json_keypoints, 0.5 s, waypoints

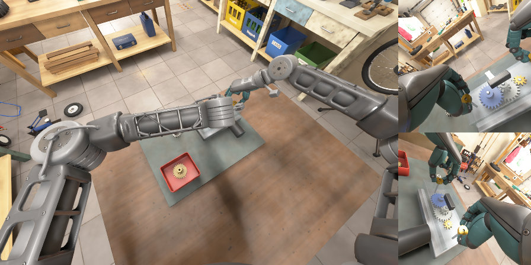R 588 -220 108, -1 1 -100, 44 90 0, 20, tips 15 30 124, 23 65 125, 6 65 125, -10 40 65. L 516 -60 110, 0 -1 -100, -90 -43 0, 21, tips 15 -28 124, 24 -64 125, 6 -64 125, -10 -40 66. Base. Head -8 64. Camera 222 -8 597, 44 -6 -90, -13 -99 0
{"right": {"points": [589.8, -221.4, 228.1, 579.4, -238.2, 108.1, 597.0, -202.6, 108.2], "thumb": [15.4, 30.1, 123.7], "index": [23.3, 64.8, 124.7], "middle": [5.9, 65.0, 124.5], "ring": [-9.7, 40.4, 65.5]}, "left": {"points": [515.8, -58.5, 229.5, 497.7, -68.3, 109.5, 534.7, -50.8, 109.5], "thumb": [14.9, -28.1, 124.3], "index": [23.7, -63.8, 125.2], "middle": [6.4, -64.3, 125.1], "ring": [-10.0, -40.3, 65.7]}, "base": [0.0, 0.0, 0.000], "head": [-0.135, 1.112]}

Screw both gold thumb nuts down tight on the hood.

{"right": {"points": [590.7, -221.6, 228.1, 584.6, -229.9, 108.1, 593.8, -211.1, 108.2], "thumb": [17.3, 48.1, 118.0], "index": [22.5, 55.5, 122.2], "middle": [5.9, 56.9, 122.0], "ring": [-10.0, 40.4, 61.9]}, "left": {"points": [516.0, -58.6, 229.3, 506.8, -63.9, 109.3, 525.9, -55.0, 109.3], "thumb": [17.0, -47.0, 118.8], "index": [22.5, -55.7, 122.5], "middle": [5.4, -57.0, 121.9], "ring": [-9.9, -40.3, 62.7]}}
